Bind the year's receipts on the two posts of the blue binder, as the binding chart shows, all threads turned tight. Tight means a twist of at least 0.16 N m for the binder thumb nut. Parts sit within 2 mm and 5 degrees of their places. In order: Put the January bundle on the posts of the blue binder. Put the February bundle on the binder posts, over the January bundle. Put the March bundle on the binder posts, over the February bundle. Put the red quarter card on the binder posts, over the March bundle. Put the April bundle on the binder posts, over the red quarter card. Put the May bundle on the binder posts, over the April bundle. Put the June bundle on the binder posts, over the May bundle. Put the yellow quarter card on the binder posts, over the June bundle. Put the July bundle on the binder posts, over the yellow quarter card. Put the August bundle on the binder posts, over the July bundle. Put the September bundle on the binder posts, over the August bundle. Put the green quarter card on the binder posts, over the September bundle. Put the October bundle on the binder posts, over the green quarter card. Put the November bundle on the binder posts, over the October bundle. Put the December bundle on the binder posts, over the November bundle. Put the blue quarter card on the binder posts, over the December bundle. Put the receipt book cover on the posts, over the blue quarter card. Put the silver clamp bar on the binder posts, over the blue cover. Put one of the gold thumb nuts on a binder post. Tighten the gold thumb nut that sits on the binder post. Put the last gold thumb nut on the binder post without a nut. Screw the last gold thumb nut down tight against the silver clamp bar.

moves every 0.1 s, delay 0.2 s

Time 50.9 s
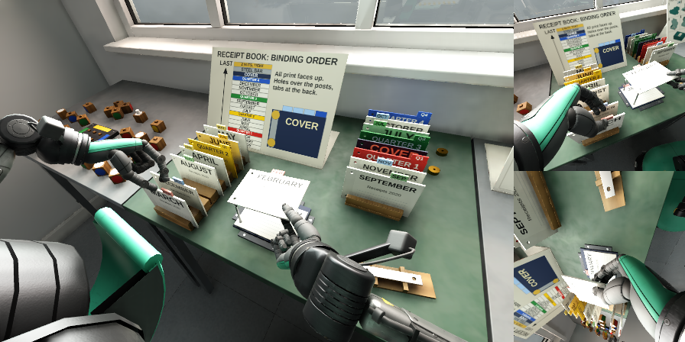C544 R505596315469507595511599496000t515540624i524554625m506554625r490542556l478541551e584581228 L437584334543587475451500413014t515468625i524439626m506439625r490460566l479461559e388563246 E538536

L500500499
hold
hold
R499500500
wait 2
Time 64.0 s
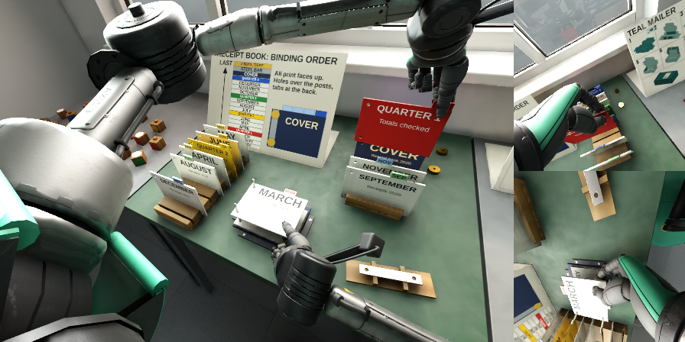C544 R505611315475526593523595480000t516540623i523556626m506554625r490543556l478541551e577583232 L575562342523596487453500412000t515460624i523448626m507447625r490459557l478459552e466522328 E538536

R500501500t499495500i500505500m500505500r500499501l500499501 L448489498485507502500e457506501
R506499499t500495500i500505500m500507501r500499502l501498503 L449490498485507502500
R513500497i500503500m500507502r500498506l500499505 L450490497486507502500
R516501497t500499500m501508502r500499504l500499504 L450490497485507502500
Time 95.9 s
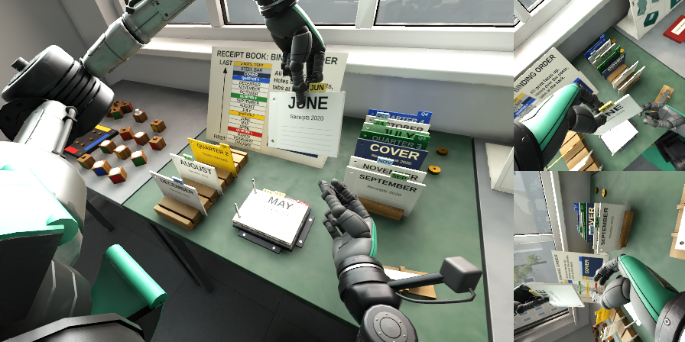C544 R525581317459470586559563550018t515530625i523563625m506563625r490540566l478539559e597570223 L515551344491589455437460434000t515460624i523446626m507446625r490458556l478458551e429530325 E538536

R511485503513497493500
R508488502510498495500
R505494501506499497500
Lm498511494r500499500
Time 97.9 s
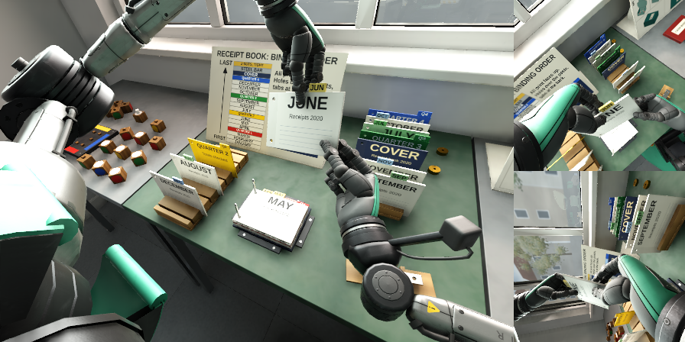C544 R525566326452457576562545564001t515538625i524555626m506554626r490540567l479539560e597566227 L514551344490589455437460434000t515460624i523446626m505447625r490457556l478458551e429530325 E538536

Rt503521491i498491496m499490495l501500497 L500499500t501494498i500503499m500503499
Rt503521490i497489495m499489494r500500497 L500498501t500501500i500499500m499500500
Rt502521491i497488495m499488494r500500497l501501497 L500496501t500501500i499499500m499499500
R499502499r500500497 L500494503t500499500i499500500m500500499
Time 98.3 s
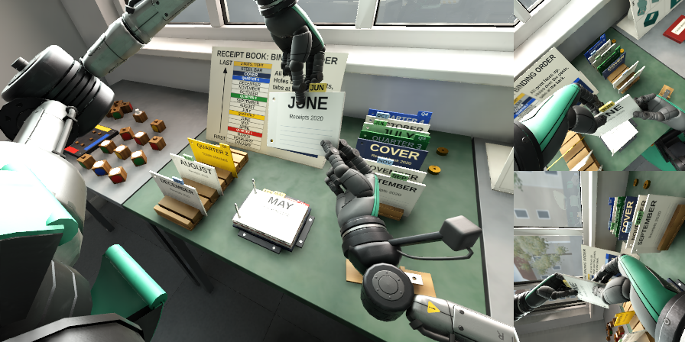C544 R525566326452457576562545564000t515541624i524555625m506555625r490540564l479539557e597566227 L515551344490589455437460434000t515461624i524446626m505446626r490457556l478458551e429530325 E538536

R497510494498500502500r500500497l500500498 L500485508t500499500i499500500m500500499
R494518489495500504500i497489496r500500497l500500498 L497479514501500499500t500502500i500497500m500496500
R490518489489500508500 L482490518503498497500t500506499i500494499m500493500r500500503l501502502
R486514491484501512500r500501497l500501498 L465507519505496496500t500506500m501494501r500501504l501503503e464504486
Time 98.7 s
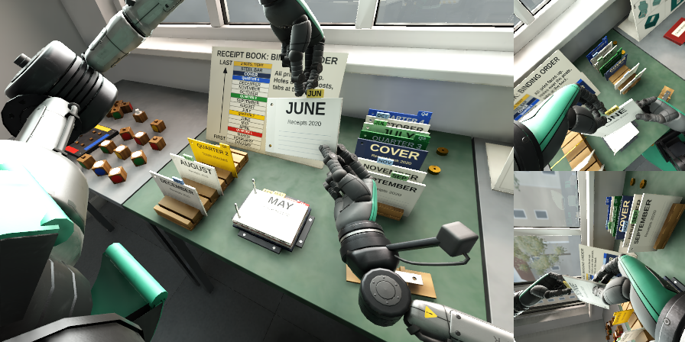C544 R524569325453458577561547563000t515540624i524554625m505554625r490540560l479540555e596567227 L514546347491589455437460434002t515462625i523445626m505445625r490457556l478458551e431529326 E538536

R482510492482501514500 L456518519507495495500i501496500m501497500r500502507l500502505e455506480
R482510492482501515500 L455521518507495494500m501499500e454507475
R484510493482502515500m500490495r499501499l500501499 L456523517506495494500r500499503l500500502
R485511493482502515500 L457522517506495495500m501500500r500500502l501500502
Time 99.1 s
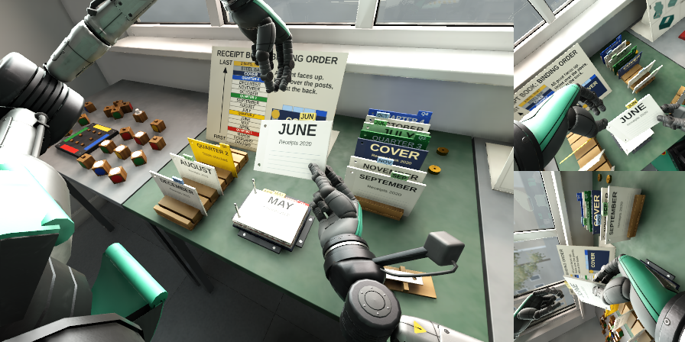C544 R519576321460469586552570549000t515540624i523554626m505553625r490541557l479541552e594570227 L501550355499593462439470427014t515468624i523439625m505439625r490459562l478461555e420530321 E538536

R485511492481501514500 L456523517507495495500r500500502
R485510493481501514500r500501499l500501499 L456523517507495495500r500501502l501500502
R484511493482501515500 L456522517507495494500l500500502
R485512494482501515500 L456522517506494494500
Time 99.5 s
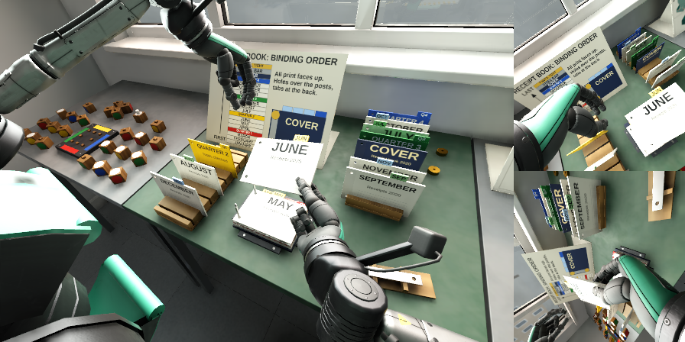C544 R512582318468486594535590526000t515540624i523554625m505554625r490542557l478542552e590573230 L482560363509596472442482420015t515468625i524438626m506439625r490459565l479461558e403532308 E538536

R486514494482501514500 L456523517506494495500r500500501e480500471
R487517495484501512500 L458525516507495495500
R491521497490501508500 L465531513506496496500
R497522499 L473537509504497497500
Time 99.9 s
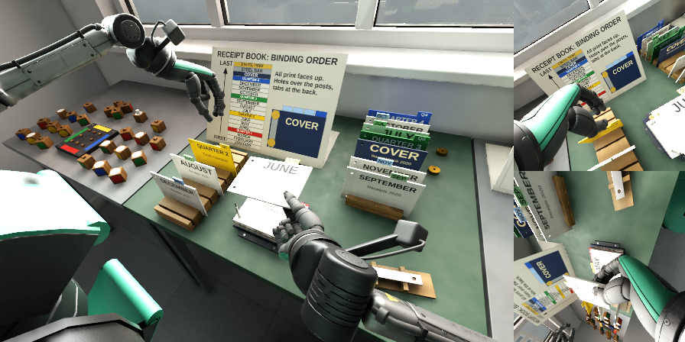C544 R506588316471505596515599500000t515540624i523554625m505554625r490542556l478542551e585576232 L464569371518597482448494415015t515468625i524438626m506439625r490460566l478461559e392531295 E538536

R500515499 L486535505
L496529501
L500516500
L500506499
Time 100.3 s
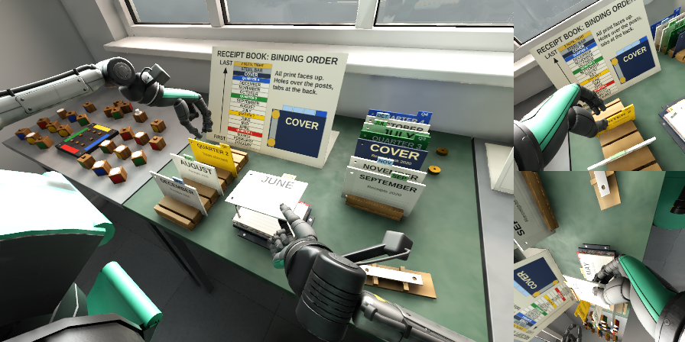C544 R504596315471509595510599494000t515540624i523554625m505554625r490542556l478542551e583579231 L455584375523597487451500413015t515468625i524438626m506439625r490459566l478461559e389531289 E538536

hold
hold
R501503500501500500500 L500506502500499501500
R502506501502500499500 L501513503499498501500
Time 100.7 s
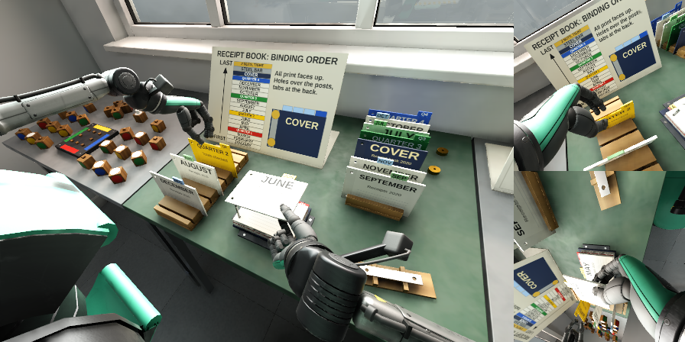C544 R504596315471509595510599494000t515540624i523554625m505554625r490542556l478542551e583579231 L455587375523597487451500413015t515468625i524438626m506439625r490459566l478461559e389531289 E538536

R502507501502499499500 L502515502
R501507500502499499500 L502513501500499500500
R500507499 L502510499
R500507499 L502507499t500497500i500504500m500503500
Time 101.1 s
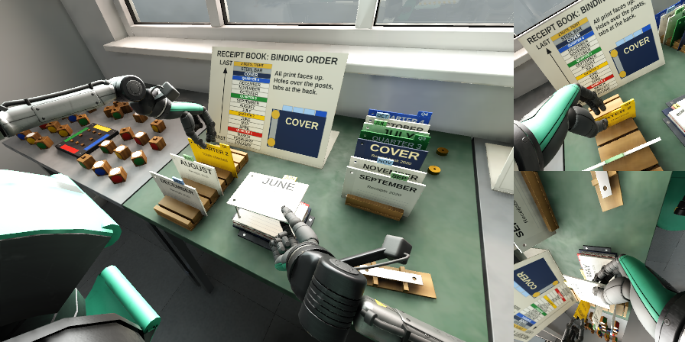C544 R505598315471507595511599496000t515540624i523554625m505554625r490542556l478542551e584579230 L456592375522597487452499412015t515468625i524438626m506439625r490459566l478461559e389531290 E538536

R500506500 L501505499t500494500i500506500m500505500
R500506500 L500503499i500506500m500505500
R500504500 Lt500495500i500506500m500505500
Lt500495500i500506500m500505500
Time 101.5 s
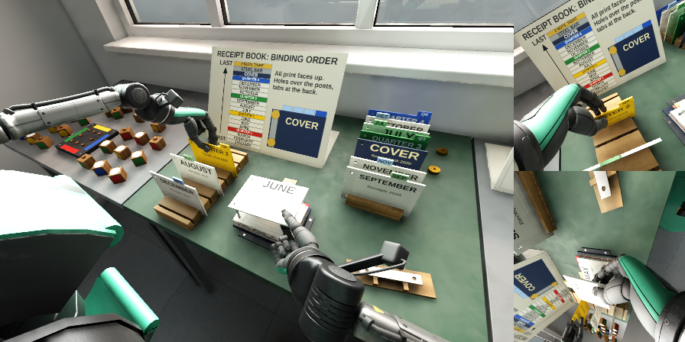C544 R505601315471506595512599497000t515540624i523554625m505554625r490542556l478542551e584580229 L456594375522597487453499412009t515466625i524441626m506441625r490459566l478461559e390531291 E538536

Rt502522491i498488495r500501500 Lt500495500m500505500
Lt500495498i499503498m500502499
Lt501486494i498507496m499505496r500500497l501499498
Lt503478490i497510495m499508494
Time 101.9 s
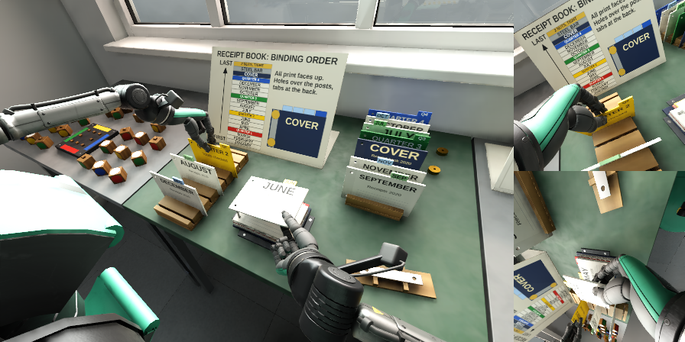C544 R505602315471506595512599497000t514540624i524554625m505554625r490543556l478542551e584581228 L456595375522597487453499412000t515462626i524447626m507447626r490459566l478461559e390531291 E538536

Lt503477490m499509495r500500497l501499497
Li497511495r500500497
R500501500 L500498500r500500497l500500498
R500507501497501498500 L500489500t503479491m499510495r500500497l500500498
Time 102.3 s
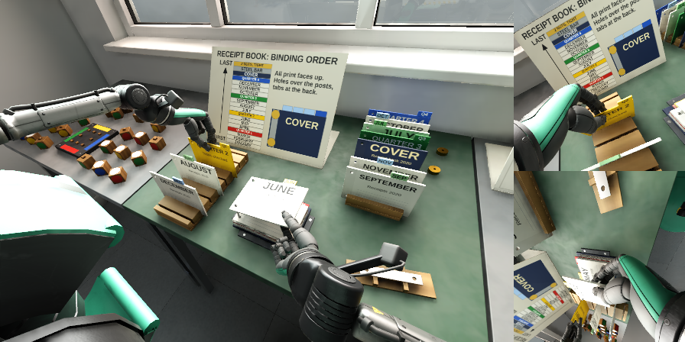C544 R505602315470506595512599497000t514540624i525553625m505554625r490543556l478542551e584581228 L456595375522597487453499412000t515460624i524447625m506447625r490459563l479460557e390531291 E538536

R499513502494501495500 L500478500r500500497l500500498
R498511502492500493500 L500468500
R498506503490500493500 L500461501r500499497l500499498e499501498
R499501503490500494500t501522490i496486494m501491496 L501454501e500503500
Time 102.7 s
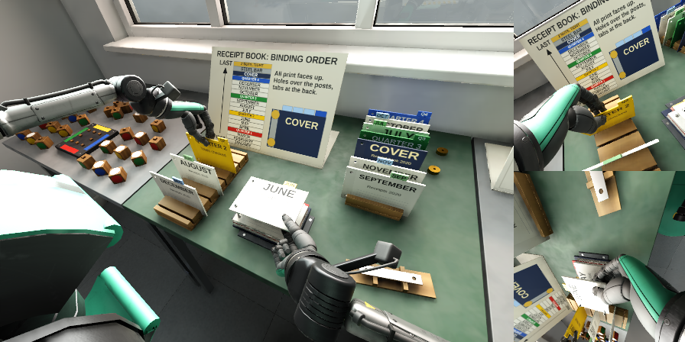C544 R505606316472513595516598491000t515540624i525554626m505553625r490543556l478542551e582580230 L456589375522597487453499412000t515460624i524447625m506447625r490460560l479460554e389531290 E538536

R499499502492500495500t500516493i496489495m500493497 L501449501499500500500
R499499502t500505499i499496499m500497499 L505447499498500500500i497511496r500499498l500499498
R498500503498500499500t500499500i500499499m499500499 L512451495497501500500
Rt500498500i501500499m499501499 L526466488494503500500
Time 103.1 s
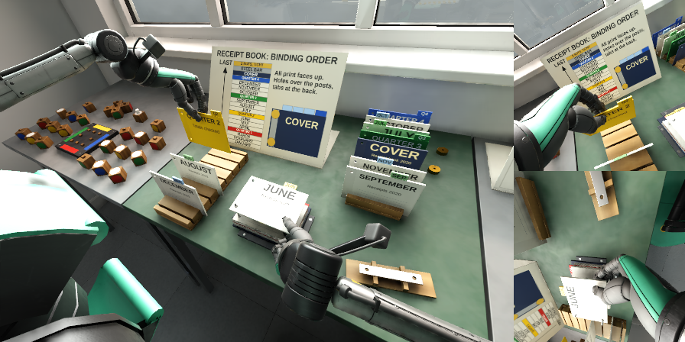C544 R505607316473527593524595479000t516541624i524556626m506554626r490543556l478542551e580578235 L457569375522597487453499412000t515460624i524448625m506447625r490459557l478459552e389531290 E538536

Rt499497500i500500499m499501499 L539481481491505501500
Rt499497500i500501500m499502500 L546491478489505501500
R501500500t499494500i500505500m500505500r500499501l500499501 L548494477488505501500
R506500498t500494500i499505500m501505500r500500503l501498504 L548494476488505501500
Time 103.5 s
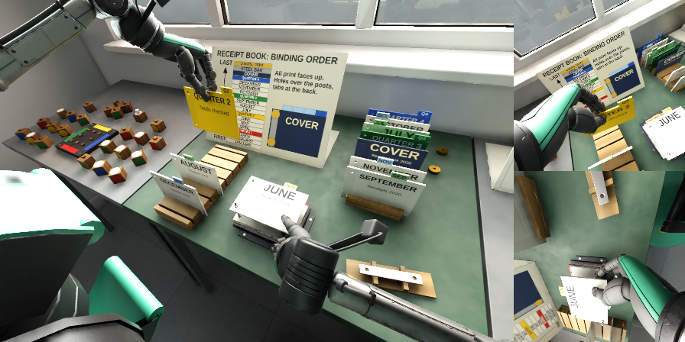C544 R505607316473528592524595478004t516538624i525558626m505556625r490543556l478542551e579577236 L469556368520595477449490415000t515460624i524448626m506447625r490458556l478458551e393531296 E538536

R512500496t500496500r500498506l500499503 L548494475489505501500
R516501496i499500500m501504501r500499503l501498505 L548495476489505501500
R516501497m501503501r500497504l500500503 L549495476489505500500e529500526
R515500497m501501500r500498504l500500503 L548496476489505500500
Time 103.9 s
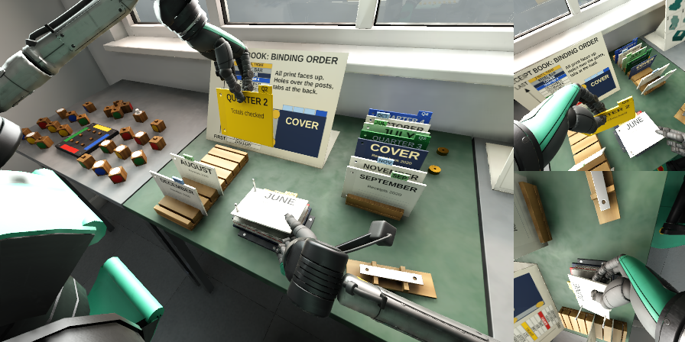C544 R507607316473528592524595478013t515532624i525562626m505559625r490542559l478541554e581577235 L486554359517591462444477421000t515460624i524448626m506447625r490458556l478458551e402532308 E538536

R513499497501500499500l500500502 L546495476490505501500
R508494497505499497500 L539497480491505501500
R503488499510498495500r500501501 L530497485493503500500
R501483499513498493500r500501501l500500501e504500497 L515498492
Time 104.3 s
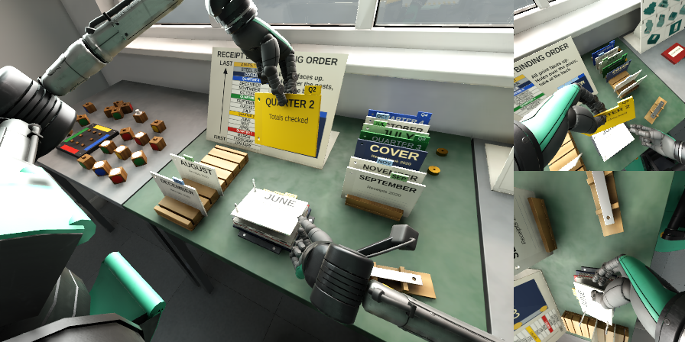C544 R514608314474528592524595479014t515532624i524561626m506562625r490539564l478540558e586576231 L507552348512583446439464430000t515460624i524448626m506447625r490458556l478458551e416533319 E538536

R500479499515497491500r500501501
R501478499517497490500 L500499499
R504479501517497490500l501499501
R508481502517497491500
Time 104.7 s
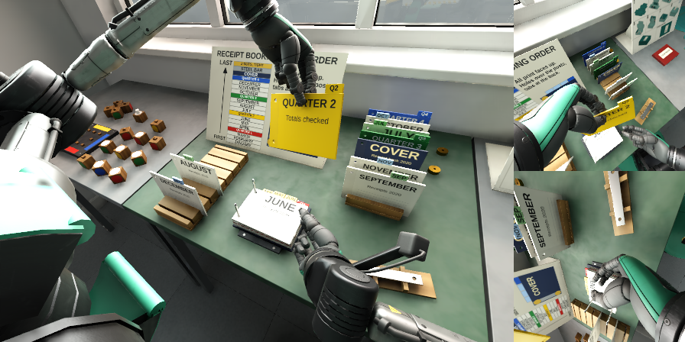C544 R515599314472511595536593500014t515532624i524561626m506562625r490540566l478540559e588575230 L514551344511580441437460434000t515460624i524448626m506447625r490458556l478458551e422533322 E538536

R510482502517497491500t500499500i499501499m500501500
R512483502517497491500
R513482503517497491500i500502500m500501500
R514482503517498491500t500499500
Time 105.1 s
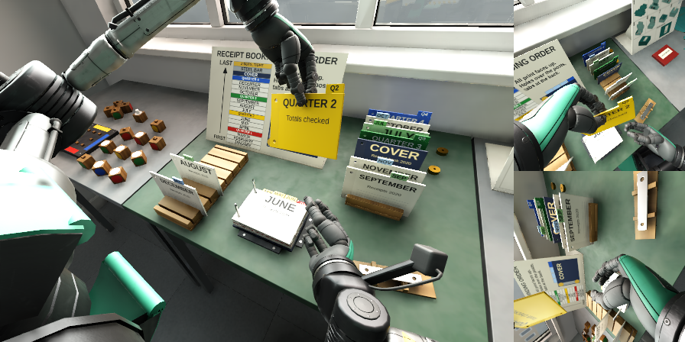C544 R518590315467492594548584524015t515532624i524562625m506562625r490540566l479539560e592573228 L515551344511580441437460434000t515460624i524448626m506447625r490458556l478458551e422533322 E538536

R514483503516498491500m500501500
R514482504516497490500
R514482504517497490500t500499500i500501500m500501500
R514482503517497491500
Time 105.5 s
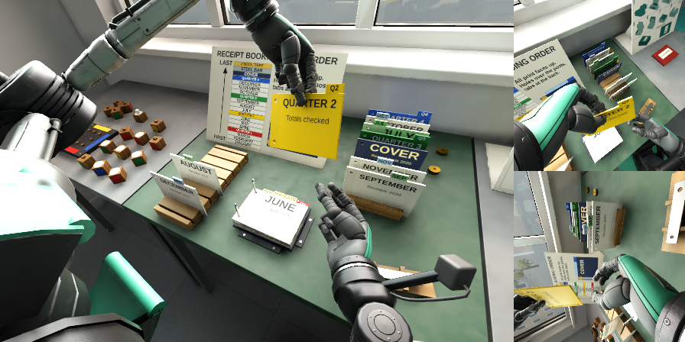C544 R524582316461475589557569545017t515531624i524563625m506563625r490540566l479539560e596570224 L514551344511580441437460434000t515460624i524448626m506447625r490458556l478458551e422533322 E538536

R514483503516497491500m500501500
R512486503514497492500
R508489503511498494500
R504494501
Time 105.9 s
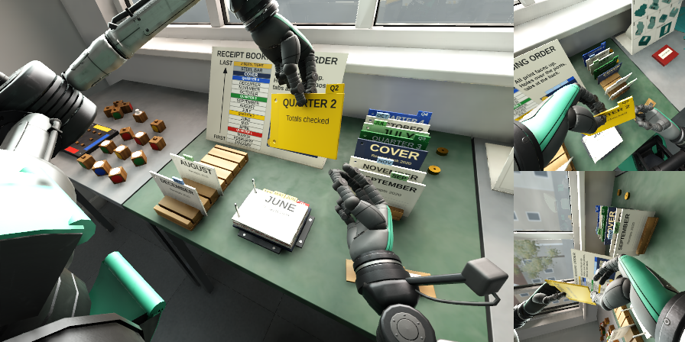C544 R529575317454462580562550560019t515530624i524564625m506564625r490540566l479539560e600567220 L514551344511580441437460434000t515460624i524448626m506447625r490458556l478458551e422533322 E538536

hold
R500499500
hold
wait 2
R495497506500502501500
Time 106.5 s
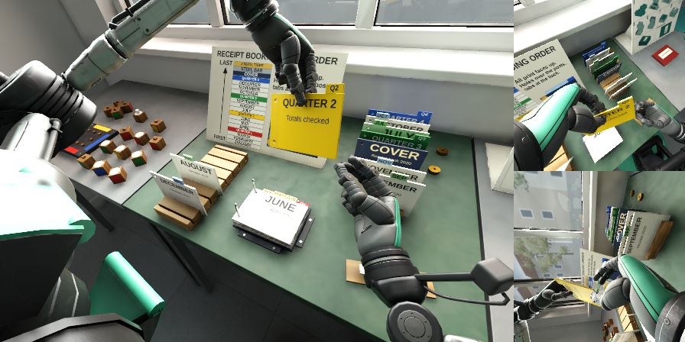C544 R531571318450457575564541565019t515530624i524564625m506564625r490540566l479539560e601566219 L514551344511580441437460434000t515460624i524448626m506447625r490458556l478458551e422533322 E538536

R490494512499504501500 Li497512495m499509496r499499500
R489493514t500505499i499497499m500498499l500500499
R491493513499502500500t500502500i500498500m500498500l500500499
R493494511t500503500
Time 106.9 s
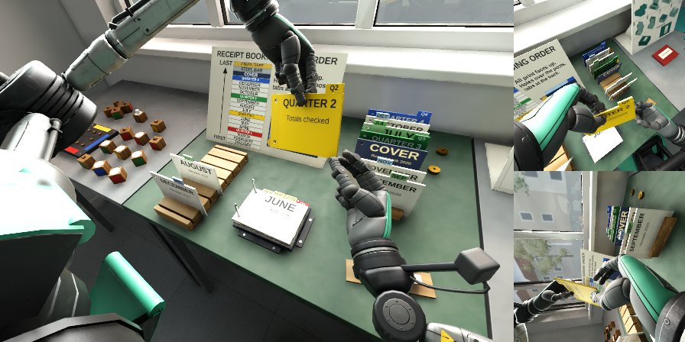C544 R528570322453457577565542563019t515530624i524564625m506564625r490540566l479539560e599567223 L514551344511580441437460434000t515460624i524448625m506447625r490458556l478458551e422533322 E538536

R494494509t501508498i500496499m500496499r500500498l500501498
R496496506t500502500i500496500m500496500r500500501l500500501
R498497503t500502501i500496501m500496501r500500501
Ri500497501m500497501
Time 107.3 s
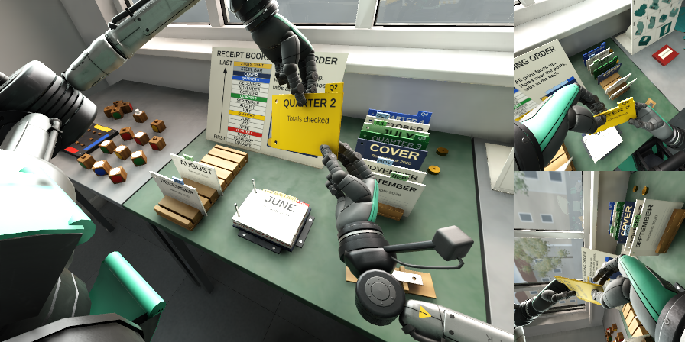C544 R525568326454457578566542562009t516536623i524560625m506561624r490540565l479540558e596567228 L514551344511580441437460434000t515460624i524448625m506447625r490457556l478458551e422533322 E538536

Rt500502501i500495500m500495500
Rt500505500i500493500m500494500
Rt500506500i500494500m500495500
Rt500504500m500496500
